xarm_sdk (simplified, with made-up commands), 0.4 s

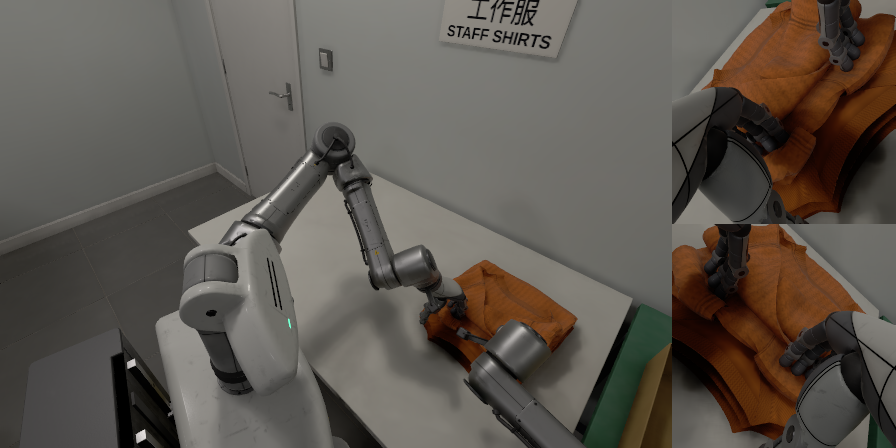R 546 -114 69, -5 -1 -100, 95 32 -5, 79, tips 11 3 134, 24 99 135, 6 98 135, -12 99 132. L 540 39 66, -5 2 -100, -97 23 6, 79, tips 11 -3 134, 25 -99 135, 6 -98 136, -11 -100 131. Base. Camera 52 -257 792, 40 67 -63, 85 -53 -2
right.set_servo_cartesian([546.5, -114.5, 69.3, -177.0, -0.1, 108.8])
right.set_gripper_position(648)
right.move_thumb(10.9, 3.3, 133.8)
right.move_index(24.3, 98.7, 135.3)
right.move_middle(6.2, 98.4, 135.3)
right.move_ring(-11.5, 99.1, 131.9)
left.set_servo_cartesian([540.4, 39.2, 65.7, 176.8, 0.1, -103.4])
left.set_gripper_position(650)
left.move_thumb(10.8, -2.9, 134.0)
left.move_index(24.8, -98.5, 135.2)
left.move_middle(6.4, -98.4, 135.6)
left.move_ring(-11.1, -99.6, 131.0)
base.move(0.0, 0.0, 0.0)

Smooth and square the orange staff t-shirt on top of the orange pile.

right.set_servo_cartesian([544.1, -114.6, 87.8, -176.9, -0.1, 108.9])
right.set_gripper_position(640)
right.move_thumb(11.0, 4.1, 134.0)
right.move_index(24.8, 97.0, 135.4)
right.move_middle(6.2, 99.3, 135.3)
right.move_ring(-11.7, 99.2, 132.1)
left.set_servo_cartesian([537.9, 38.8, 84.2, 176.8, 0.2, -103.4])
left.set_gripper_position(647)
left.move_thumb(11.0, -3.7, 134.0)
left.move_index(24.8, -98.2, 135.2)
left.move_middle(6.4, -99.1, 135.6)
left.move_ring(-10.9, -98.7, 130.9)
